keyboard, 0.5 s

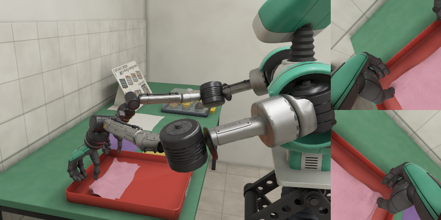R -202 517 1078, 13 99 -5, -98 13 13, 32, tips 15 23 124, 21 70 126, 4 70 125, -12 70 122, -28 72 109. L -247 518 885, 14 99 -2, 92 -14 -36, 32, tips 15 -24 124, 21 -70 126, 4 -70 125, -13 -70 122, -27 -72 109. Base. Camera 585, 1 30 95, 100 -2 0

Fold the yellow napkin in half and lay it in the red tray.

R> r5 x1 L> r5 x1
